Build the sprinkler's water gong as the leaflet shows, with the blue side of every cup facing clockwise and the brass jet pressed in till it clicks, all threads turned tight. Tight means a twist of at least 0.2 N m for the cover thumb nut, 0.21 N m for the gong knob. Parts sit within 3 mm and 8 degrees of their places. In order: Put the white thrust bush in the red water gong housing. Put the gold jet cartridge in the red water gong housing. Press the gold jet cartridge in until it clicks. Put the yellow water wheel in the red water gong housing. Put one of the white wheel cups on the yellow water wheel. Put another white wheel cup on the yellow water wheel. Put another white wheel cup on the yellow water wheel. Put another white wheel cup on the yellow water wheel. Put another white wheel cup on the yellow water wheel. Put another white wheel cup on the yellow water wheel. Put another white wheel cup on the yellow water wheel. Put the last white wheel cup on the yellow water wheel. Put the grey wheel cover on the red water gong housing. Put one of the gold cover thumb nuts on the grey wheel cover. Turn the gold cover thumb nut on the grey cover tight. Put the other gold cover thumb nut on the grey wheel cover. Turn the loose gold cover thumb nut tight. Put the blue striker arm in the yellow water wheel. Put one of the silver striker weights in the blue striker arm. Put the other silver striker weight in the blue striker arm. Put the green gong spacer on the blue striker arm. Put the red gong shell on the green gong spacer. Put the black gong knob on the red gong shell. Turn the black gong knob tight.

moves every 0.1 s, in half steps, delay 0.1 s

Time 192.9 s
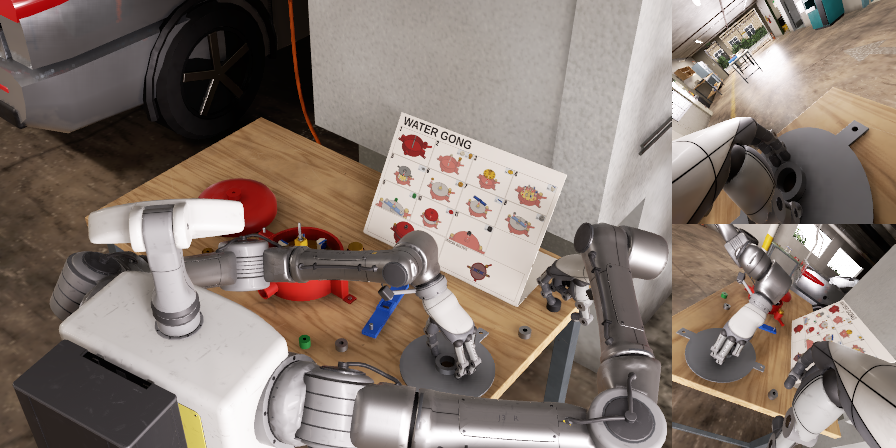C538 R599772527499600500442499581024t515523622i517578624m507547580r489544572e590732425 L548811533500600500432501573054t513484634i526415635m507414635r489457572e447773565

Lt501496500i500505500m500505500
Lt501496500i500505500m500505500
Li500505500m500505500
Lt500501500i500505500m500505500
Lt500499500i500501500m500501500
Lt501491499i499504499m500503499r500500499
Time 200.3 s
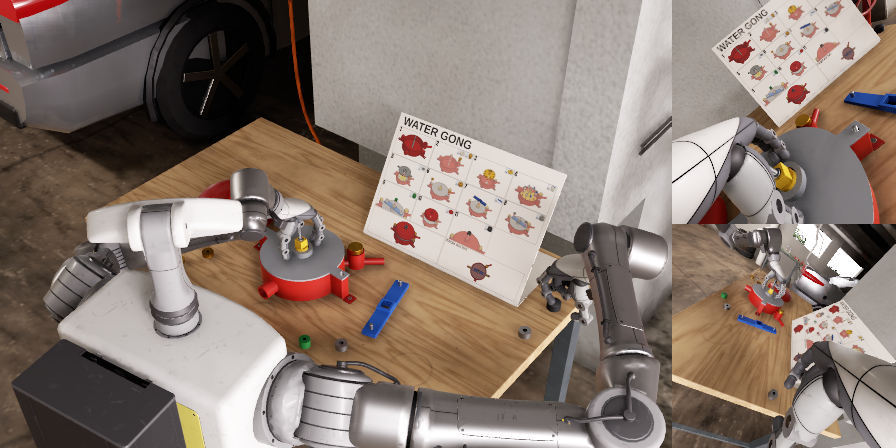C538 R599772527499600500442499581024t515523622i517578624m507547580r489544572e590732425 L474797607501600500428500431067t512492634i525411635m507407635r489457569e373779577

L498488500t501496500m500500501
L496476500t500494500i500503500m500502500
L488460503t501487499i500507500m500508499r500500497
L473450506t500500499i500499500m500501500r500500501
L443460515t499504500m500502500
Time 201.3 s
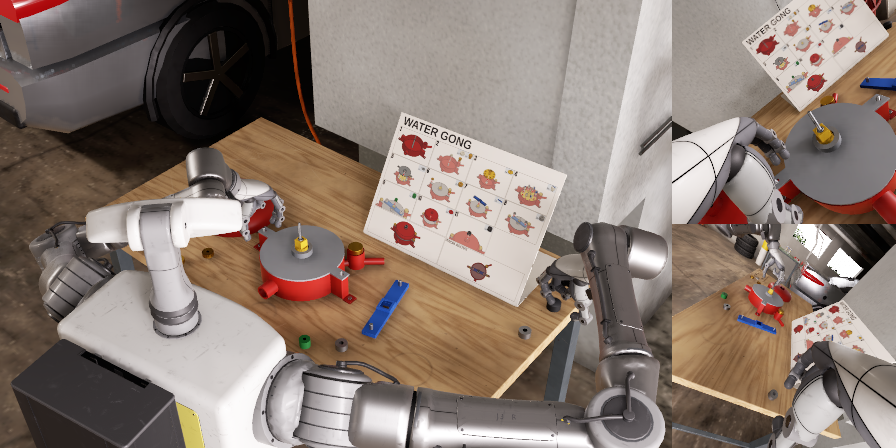C538 R598772527499600500442499581024t515523622i517578624m507547580r489544572e590732425 L449789615501600500428501431062t512488634i525411635m507410635r489457572e354771574

L407532530
L407536530
L407538528
L411536527
L426532522
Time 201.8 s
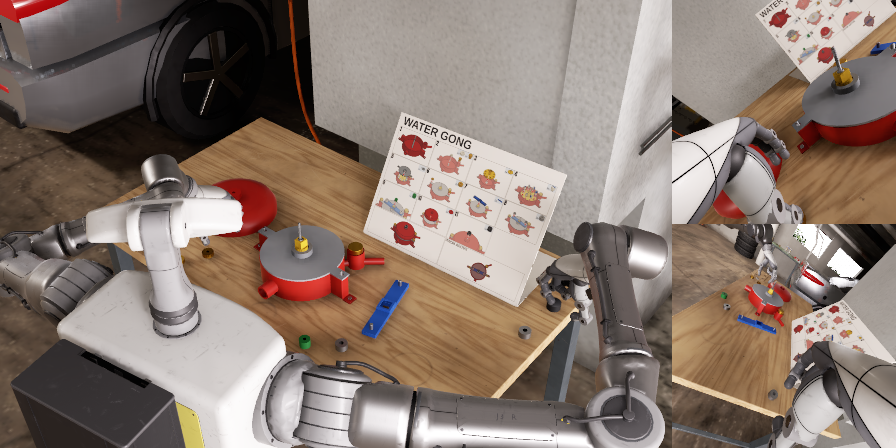C538 R598772527499600500442499581024t515523622i517578624m507547580r489544572e590732425 L424799623501600500428500431062t512488634i525411635m507410635r489457572e333767562

L445524515
L469512509
hold
L500500498
hold
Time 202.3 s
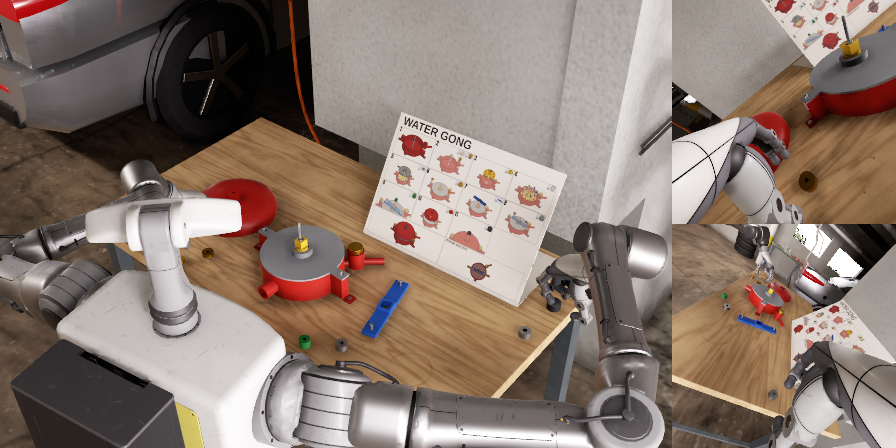C538 R598772527500600500442500581024t515523622i517578624m507547580r489544572e590732426 L414803626501600500428500431062t512488634i525411635m507410635r489457572e326765556

hold
hold
hold
L500498498
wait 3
L502500494t501496500i500504500m500503500
L505502492t501493500i500507500m500507500
L505504492t502490500i500510500m500509500
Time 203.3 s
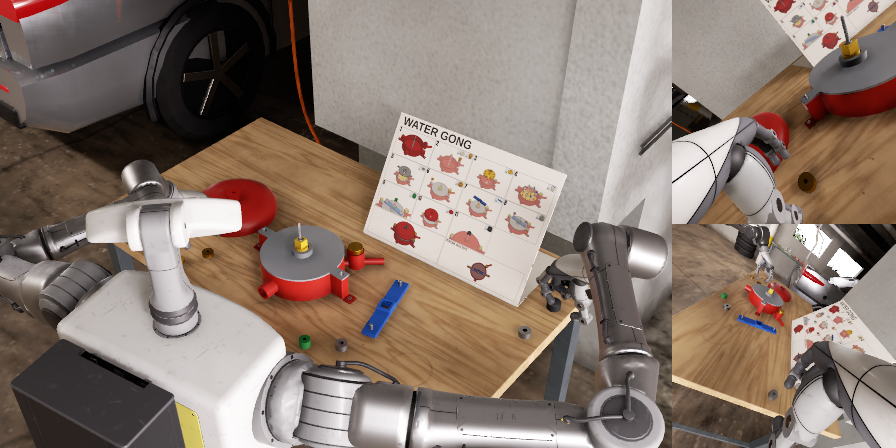C538 R598772527500600500442500581024t515523622i517578624m507547580r489544572e590732426 L415803626501600500428500431060t512487634i525411635m507411635r489457572e326765556

L505506492t501496500i500505500m500505500
L507506491502502502500t501497500i500504500m500505500
L507506491t499500500i500501500m500501500
L505518492t500493499i500504499m500503499r500500498
L502530494t500499500i500501500m500501500r501500500
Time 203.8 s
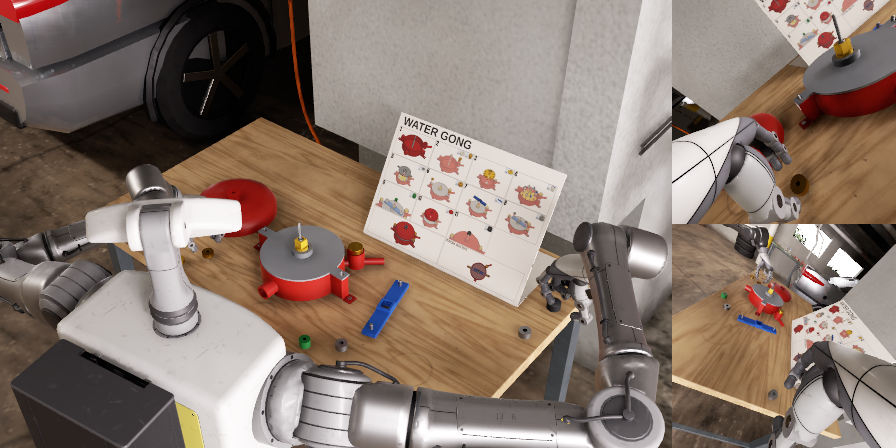C538 R598772527500600500442500581024t515523622i517578624m507547580r489544572e590732426 L417805624500600501427500431043t514479634i525421635m507420635r489457572e327767556

L502528496t500496500i500502500m500502500r501500500
L500520496t500490498i500505499m500505499r500500498
Lt500501500i500499500m500500501r499500500
Lm500498501
L500498500
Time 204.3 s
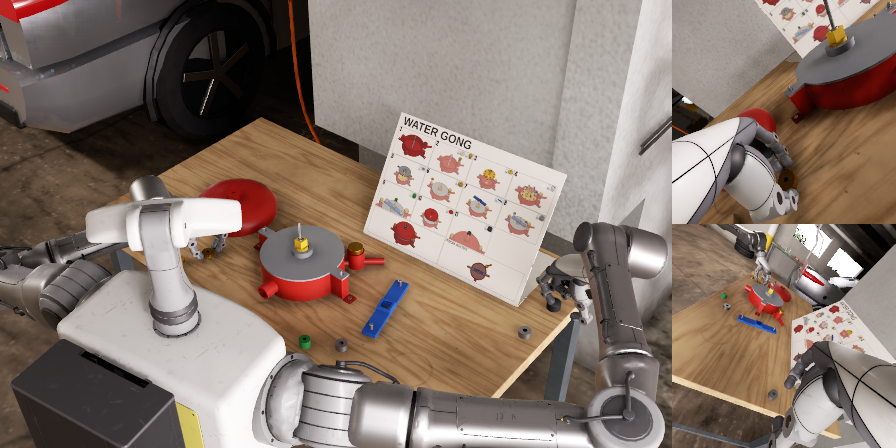C538 R598772527500600500442500581024t515523622i517578624m507547580r489544572e590732426 L418811623500600501427500432030t515471633i525425635m507424634r489457570e328770554

Lr500500501
Lt500499500i500501500m500502500
Lt501495500i500504500m500505500
L498498498m500505500
Li500504501m500505500
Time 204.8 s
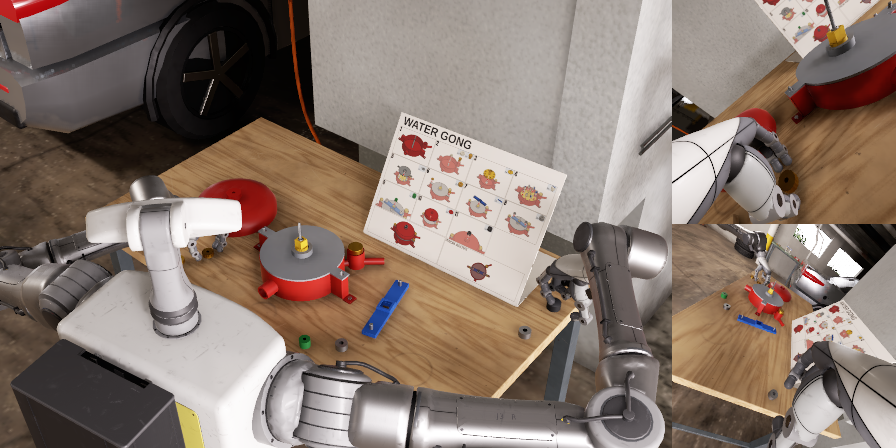C538 R598772527500600500442500581024t515523622i517578624m507547580r489544572e590732426 L418811623500600501427500431036t514475634i525423635m507424635r489457571e328770554

Lt500497501i500504501m500505500
Li500505500m500505500
Lt501496500i500507499m500505500
Lt501494500i500507500m500505500
Lt500499500m500501500
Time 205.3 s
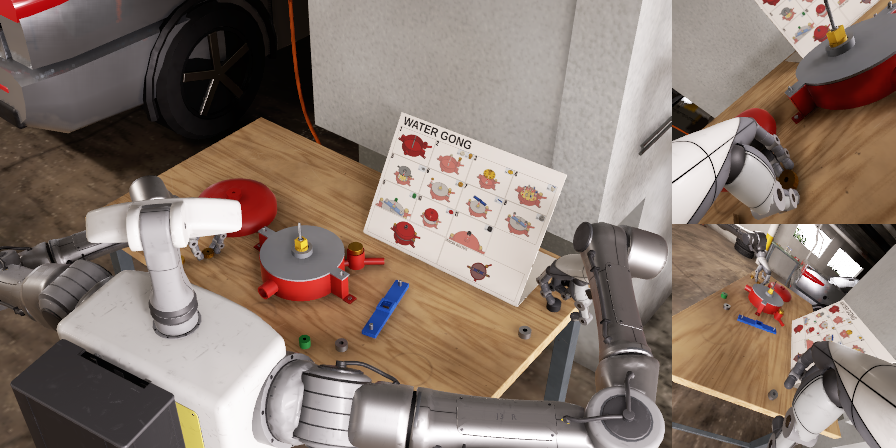C538 R598772527500600500442500581024t515523622i517578624m507547580r489544572e590732426 L418811623500600501427500431023t515470635i525431636m507431636r489457571e328770554

Lt500496499i500501499m500502499
Lt501491497i499502498m500504498r500500498
Lt501490497r500500497
Lt501491498i499504499m500505498r500500497
L498488498t501492498r500500497
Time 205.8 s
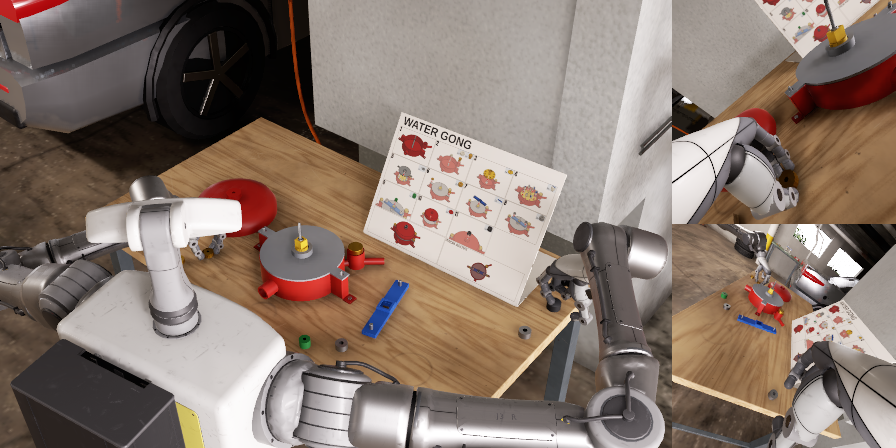C538 R598772527500600500442500581024t515523622i517578624m507547580r489544572e590732426 L418812623500600501427500431020t515469634i525433635m507433636r489457570e328770554

L498476496t501492498r500500497
L496460480500494500500t501492498r500500497
L497448460500486500500
L519444443500476500500t501492498r500499497
L544448433500470500500
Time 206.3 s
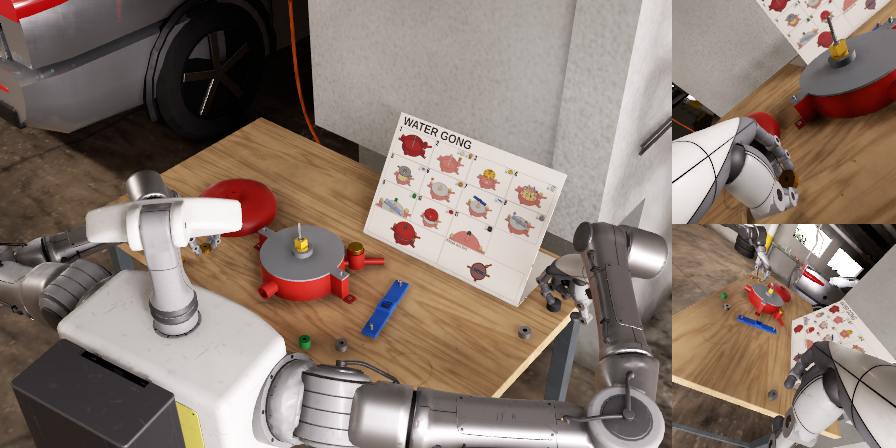C538 R598772527499600500442500581024t515523622i517578624m507547580r489544572e590732426 L417804619500600501431500428020t515469634i525433635m507433636r489456565e326767554

L566456433500464500500
L577462438498460500500t500492498r500499499
L585470443498456500500
L589476445498454500500
L588480451500456500500e645530562
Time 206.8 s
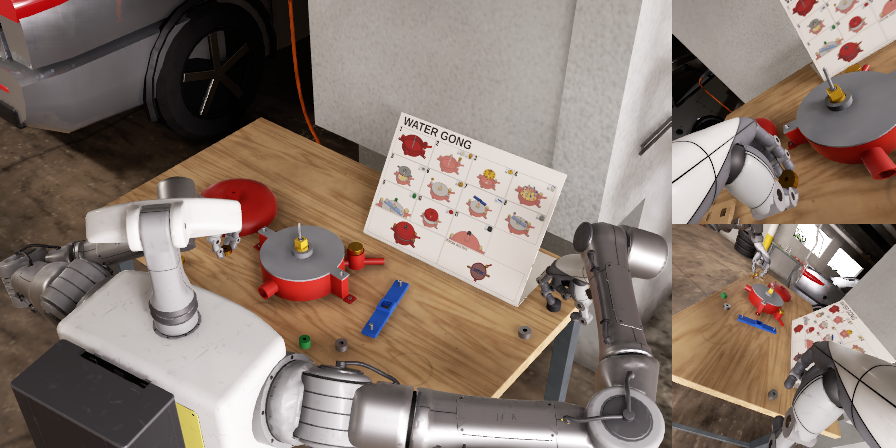C538 R598772527500600500442500581024t515523622i517578624m507547580r489544572e590732426 L434793603500600500460500408020t515469634i525433635m507433636r489455562e343776564

L588482453500458502500e626466579
L588484457498458502500e599374607
L583488463498458500500e599320607
L583492469498456500500e620324582
L589492469498456500500e642348552
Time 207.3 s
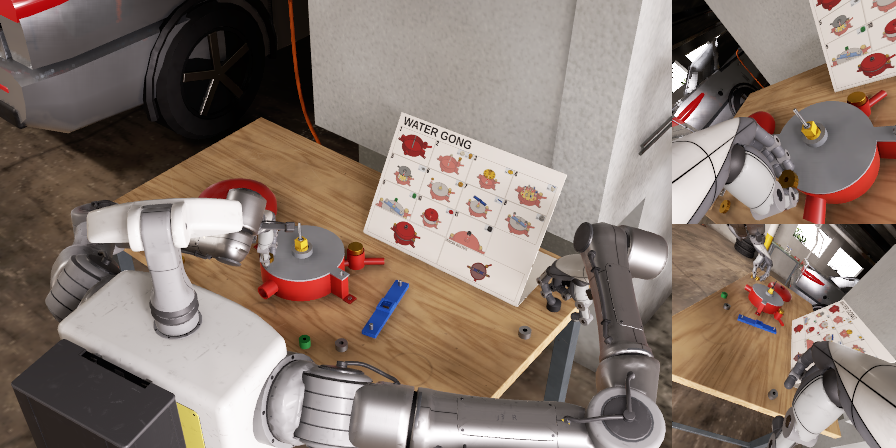C538 R599772527500600500442500581024t515523622i517578624m507547580r489544572e590732425 L459789591500600500500500400020t515469634i525433635m507433636r489455562e375758587

L595492472500458500500e650384525
L598494476500460500500t500492498i500504499e648418502
L596500486498464500500t500492498e636438487
L587508497498472498500t500492498e610448481
L568510508500480498500t500492498e582460481
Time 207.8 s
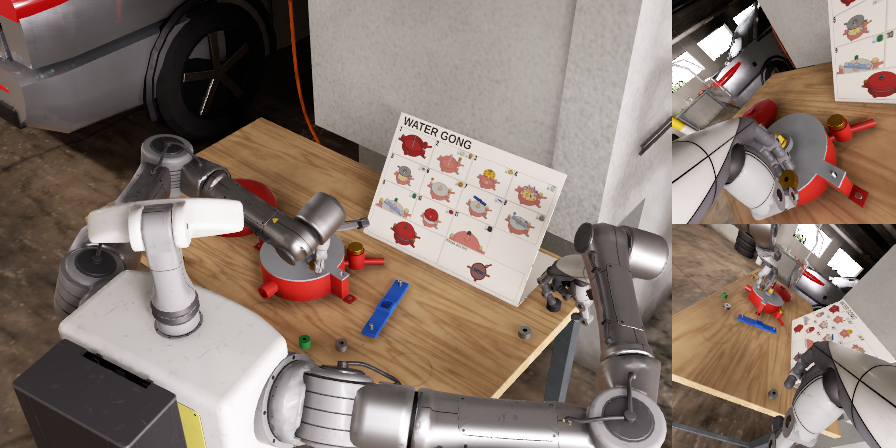C538 R599772527499600500442500581024t515523622i517578624m507547580r489544572e590731425 L485789585499600500538501407020t515469634i526433635m507433636r489455562e413730593

L541508513500488498500t500492498e549476486
L521504512500494498500t500492498e523488494
Le510494497
hold
hold
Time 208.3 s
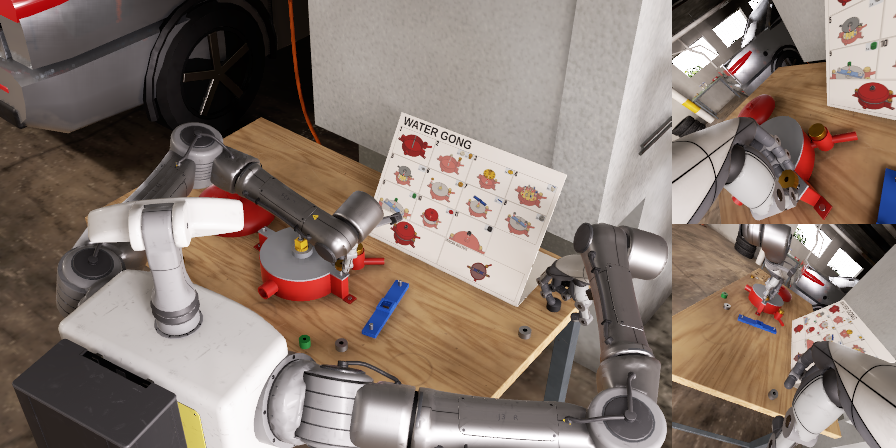C538 R598773527499600500442500581024t515523622i517578624m507547580r489544572e590731425 L496792587499600500548500412020t515469634i526433635m507433636r489455562e426723589

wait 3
L496498500
hold
hold
L496504500e504498498
L496510500e508492497
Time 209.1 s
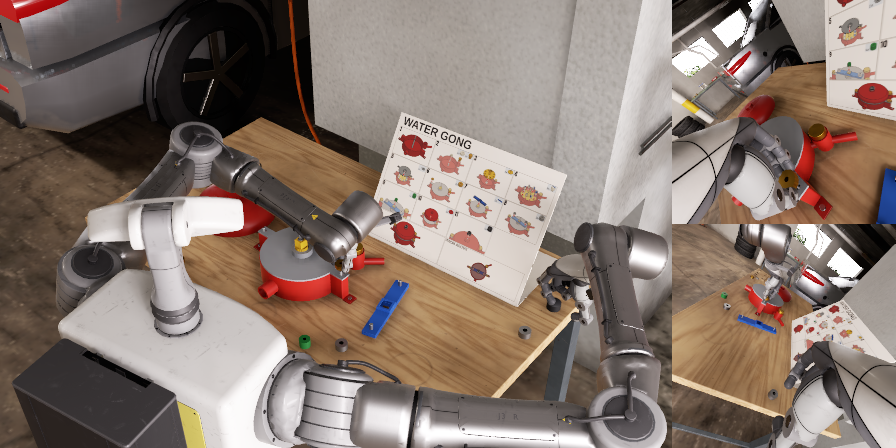C538 R599772527499600500442499581024t515523622i517578624m507547580r489544572e590731425 L496792587500600500548500412020t515469634i526433635m507433636r489455562e426723590

L496514500e508492497
L498514500502500500500e512492495
L498510500
L498500500500500500500
hold
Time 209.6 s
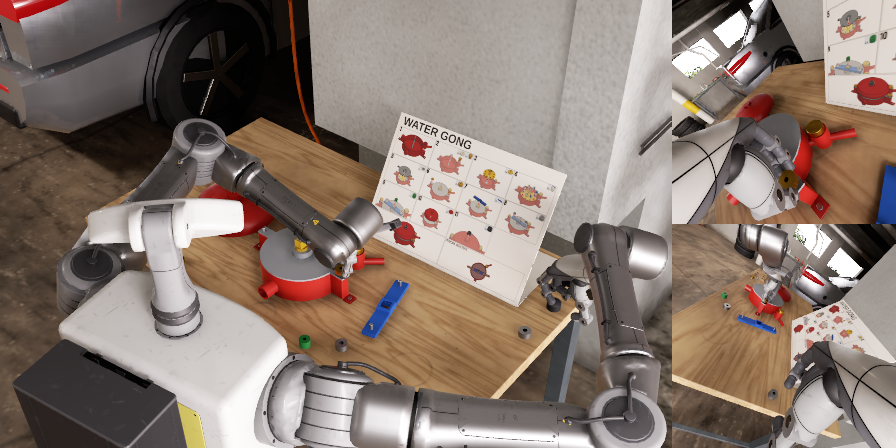C538 R599772527499600500442499581024t515523622i517578624m507547580r489544572e590732425 L496795587499600501548501412020t515469634i526434635m507433635r489455562e427721589

hold
L498500498498546500500t501489498i499505499
L496500496498594498500t502482496i498508498m499508497e430484520
L494498496498610498500t502477493i498511496m499512495
L494500498500612498500t502477493r500499499e404484518
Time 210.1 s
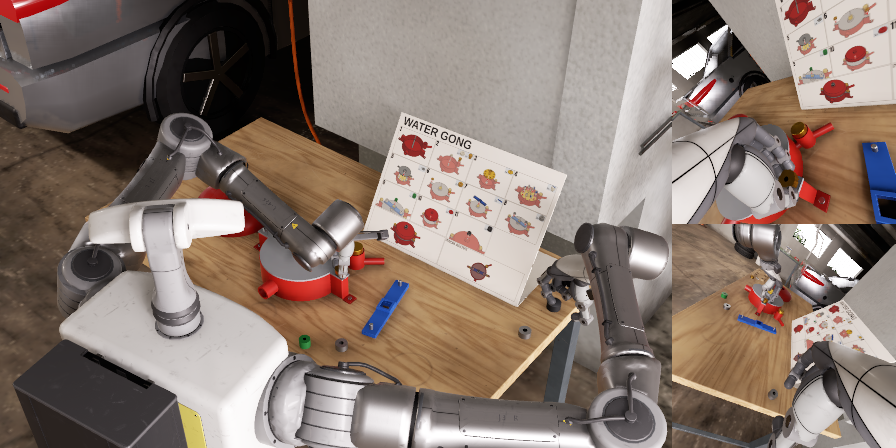C538 R599772527499600500442499581024t515523622i517578624m507547580r489544572e590732425 L496795587500600500505500400018t516468634i526433636m506433635r489455562e420719591

L494500498500612498500t502478493i498512496r500499498
L492500499498612498500t502478492
L492500499498612500500t502478493e407484502
L492500501498612500500t501479493e438466495
L492500501498610500500t501479493e469444491
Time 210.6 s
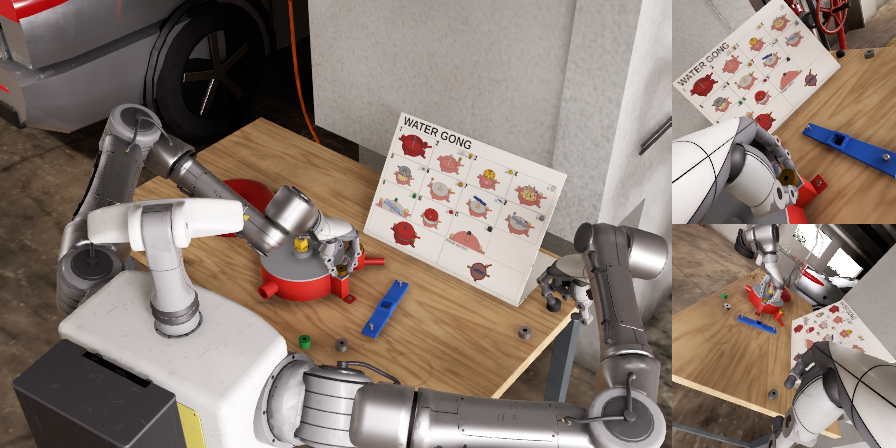C538 R599772527499600500442499581024t515523622i517578624m507547580r489544572e590732425 L496795587499600501416499446018t516466634i526433636m506433635r489454560e395714594

L492502499496604498500t501479493i498513495m500513495e522406482
L494500501496576498500t501480493e556396475
L494500500498546498500t501480493
L496502498498532498500t501480494
L498498504500528498500t501480493e632394437
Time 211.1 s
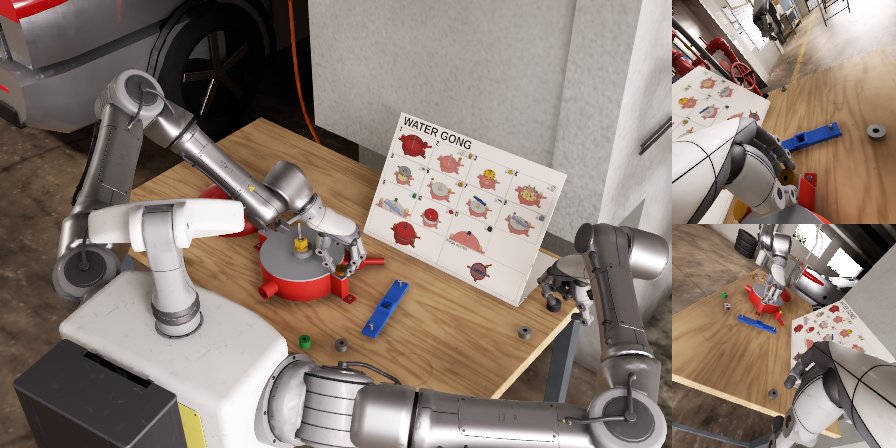C538 R599773527499600500442500581024t515523622i517578624m507547580r489544572e590732425 L496796587501600500401501515017t516467634i527434635m506432635r489454560e399693589

L498494506502526500500t501479493i497512496e588446459
L496496504502528502500t501479493e537494489
L494498503500530502500t501478493e520512502
L496498504500546500500t501479493e526522506
L498498502500576500500t501479493e539542509
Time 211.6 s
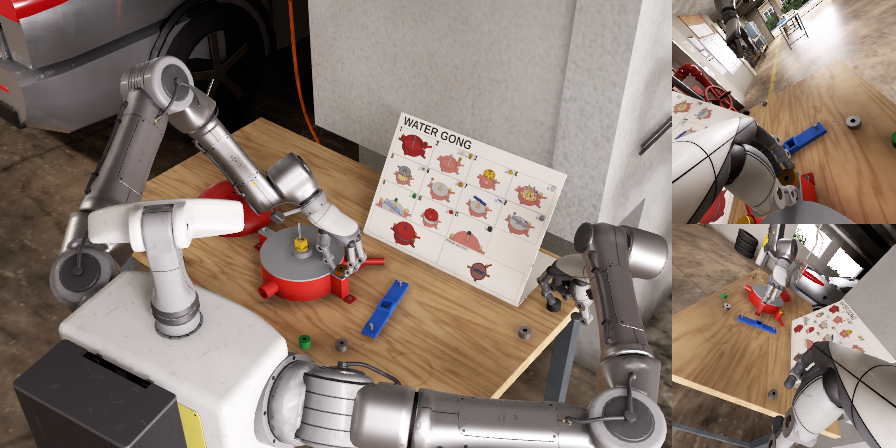C538 R599772527499600500442500581024t515523622i517578624m507547580r489544572e590732425 L496795587501600500410501543018t516467634i526433635m507433636r489454560e415681582

L498498502500600502500t501479493e547566514
L498498504500610502500t501479493e551586518
L498498504500612502500t501479493e553598516
L498498504500610502500t500479493e560600507
L500498504502610502500t500479493e571588492
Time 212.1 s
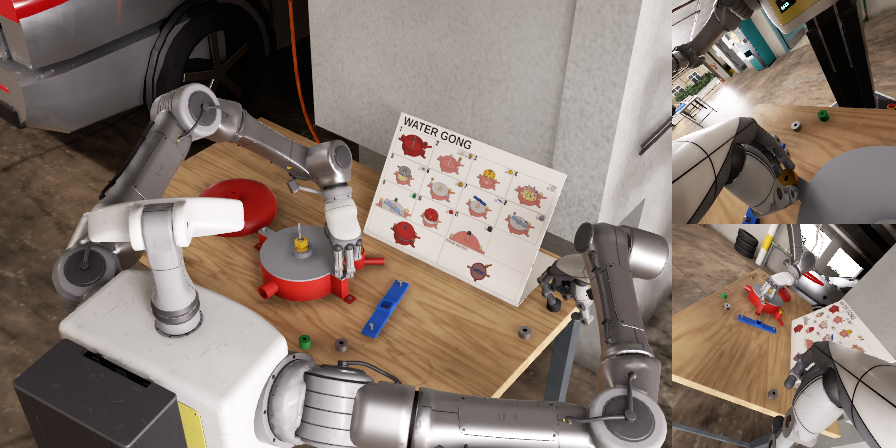C538 R599772527500600500442500581024t515523622i517578624m507547580r489544572e590731425 L496795587501600500483500599018t516467634i526433635m506433636r489454560e425698586

L500498504502610502500t500479493e580568479
L500498502502610502500t500480493m500513494
L498500500502610502500t500480493
L498498500502590502500t500480493
L498498502502546502500t500479493
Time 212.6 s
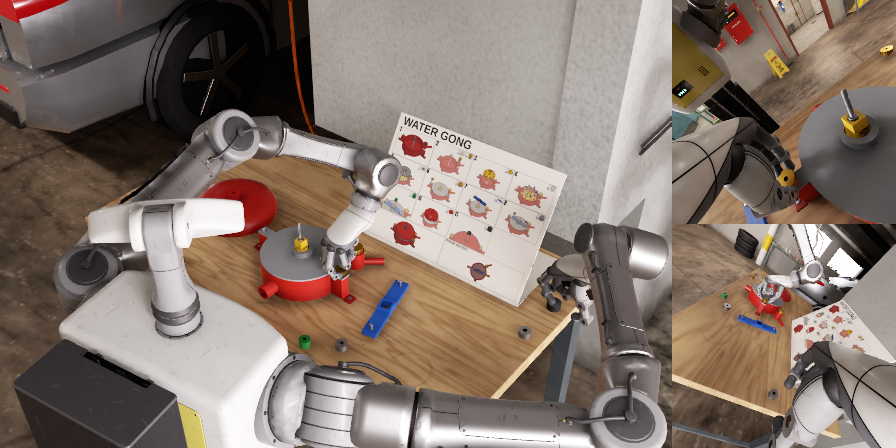C538 R599772527499600500442499581024t515523622i517578624m507547580r489544572e590732425 L496796587501600500575500566018t516468634i526434635m507433635r489454560e443709580

L496498502t500479493
L496498502500502500500t500478493
Lt500478493
Lt500478493
L498498502502498500500t500488497i499506498m500507498
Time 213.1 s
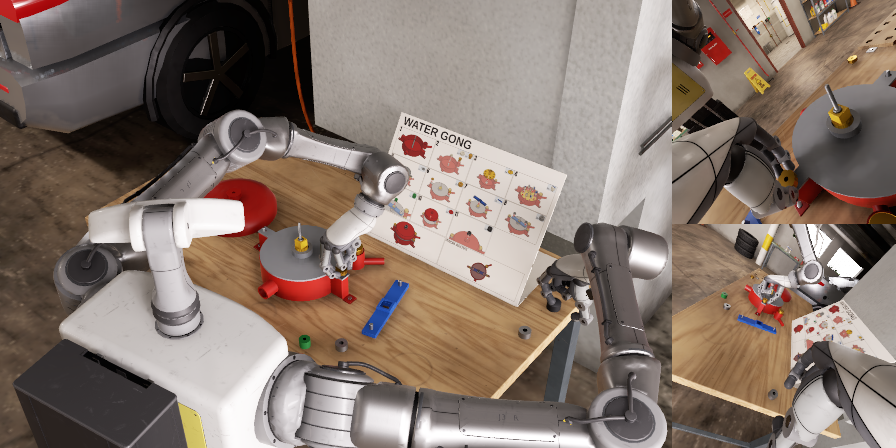C538 R599772527499600500442499581024t515523622i517578624m507547580r489544572e590732425 L496795587500600499583500556018t516468634i526434635m507433635r489454560e446709578

L498498502502494500500t500499500i500501500m500501500
L498498502500484500500t500501500i500499500m500499500
L498498502500472498500
L498500502502450498500t500500499i500499499m500500499
L498500502500416498500t500501500i500499500m500500499
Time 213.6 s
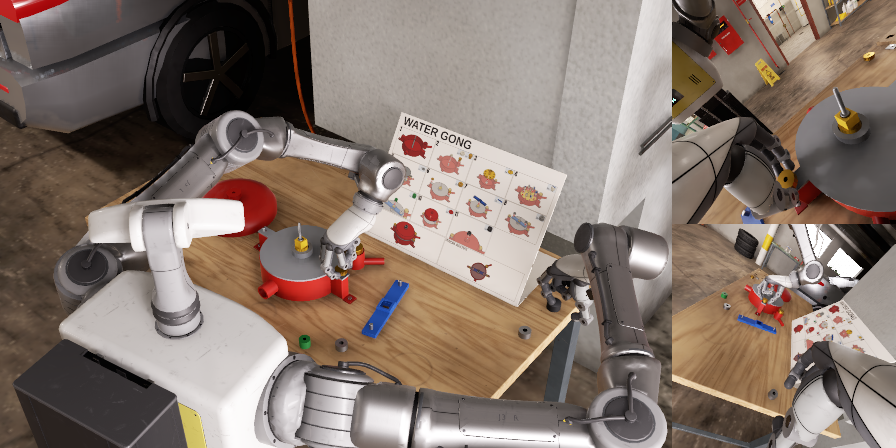C538 R599772527499600500442499581024t515523622i517578624m507547580r489544572e590732425 L496795587500600500573500568022t515470634i526432635m507430636r489454560e445709579

L498498502500392498500t499504500i500495500m500497499
L498498502500382498500t499507500i499490500m500493499r500502505e414498539
L498498502498380498500t499505500i499492500m500493499r500503507
L496496500498380498500t500502500i500496500r500502507
L496496498498380496500m500499500r500501505e394470521
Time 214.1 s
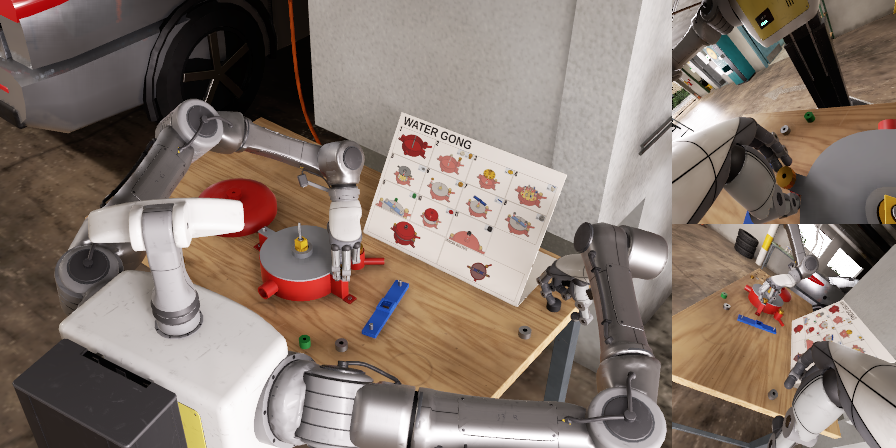C538 R599772527499600500442499581024t515523622i517578624m507547580r489544572e590732425 L496796588499600501481499598037t514476634i525423635m507422635r489456566e425709588

L496496496500380496500m500501501r500500504
L496496498500380496500
L498494498498380496500m500501500
L498494496498380496500
L501496494500380498500
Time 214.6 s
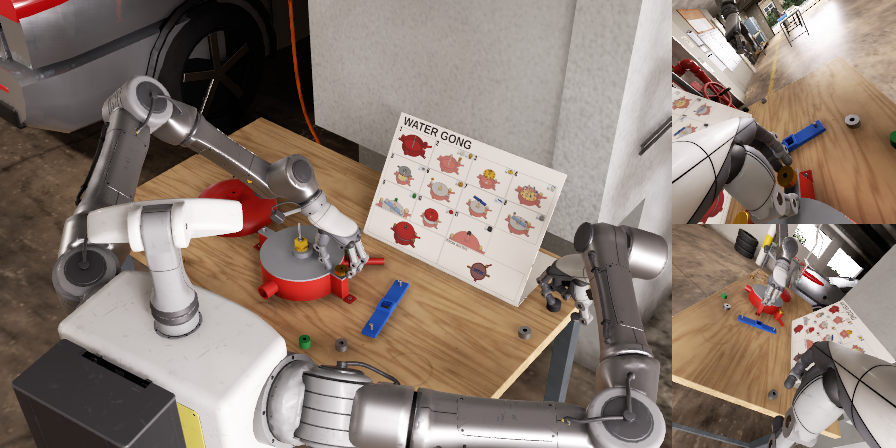C538 R598772527499600500442499581024t515523622i517578624m507547580r489544572e590732425 L495796587499600500404499527037t514476634i526423635m507423635r489457571e402697590

L502496496500380498500
L502494498502382496500e575446464
L500496502504380498500e562490483
L496500502502380502500e550534504
L492502499502380502500e558550507
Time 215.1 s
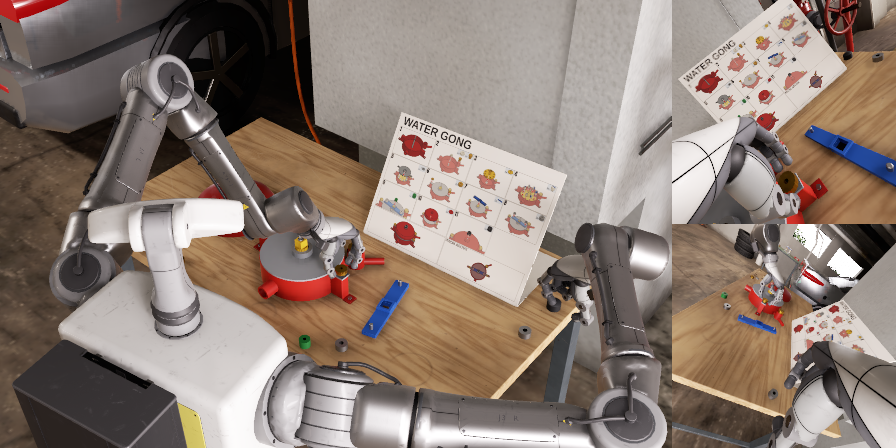C538 R599772527499600500442499581024t515523622i517578624m507547580r489544572e590732425 L496795587501600499433500426037t514476634i526423635m507423635r489457571e415681582

L494502498502382502500e585532487
L498500498502382502500
L500496498502380502500e600514462
L498496498502402502500
L496498496502450502500
